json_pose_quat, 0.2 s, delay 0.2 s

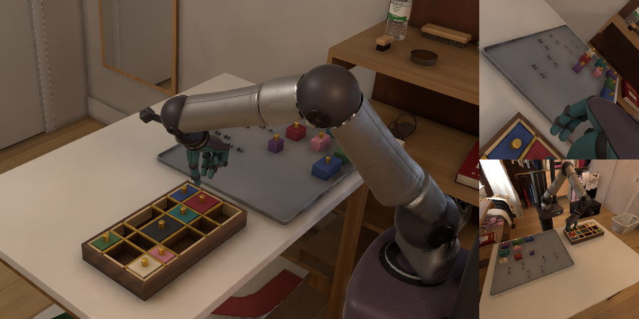R 557 -6 101, -3 1 -100, 3 -100 -1, 26, tips 15 26 124, 24 67 125, 6 68 125, -10 40 64, -21 39 58. Base. Camera -55 990 880, 39 -75 -53, -87 -50 6
{"arm": {"position": [0.557, -0.006, 0.101], "rotation": [0.003, -1.000, -0.014, 0.013], "gripper": 0.026, "thumb": [0.015, 0.026, 0.124], "index": [0.024, 0.067, 0.125], "middle": [0.006, 0.068, 0.125], "ring": [-0.010, 0.040, 0.064], "little": [-0.021, 0.039, 0.058]}, "base": [0.000, 0.000, 0.000]}

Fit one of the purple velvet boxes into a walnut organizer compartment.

{"arm": {"position": [0.550, -0.140, 0.102], "rotation": [0.000, -0.994, 0.108, 0.009], "thumb": [0.015, 0.027, 0.124], "index": [0.024, 0.068, 0.125], "middle": [0.006, 0.067, 0.125], "ring": [-0.010, 0.040, 0.066]}}
